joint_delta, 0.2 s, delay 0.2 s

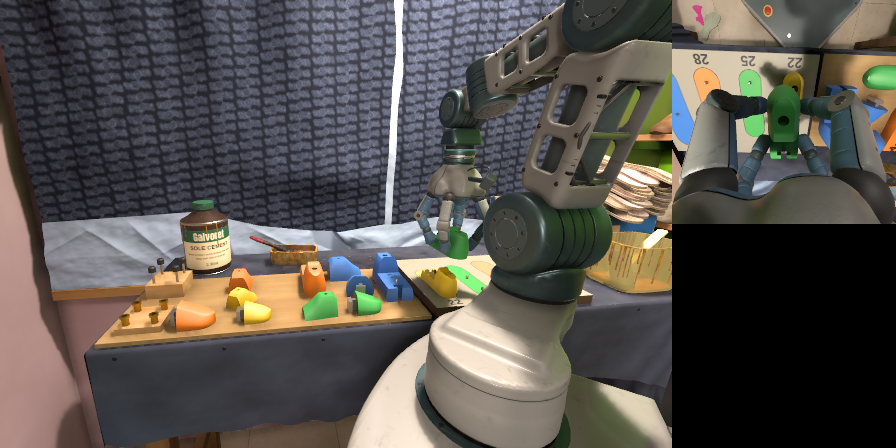R joints 101 -54 -21 134 -1 68 -44, 176 -318 127, 0 1 -100, 100 -3 0, 60, tips 0 -39 156, 38 0 157, 0 40 157, -41 0 156. Torso joints 446. Base. Camera 55 339 324, 51 -82 -25, -85 -53 1

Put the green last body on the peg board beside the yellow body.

R572548556516510425391485t500511497i482498493m501481494r519498494 B500500500
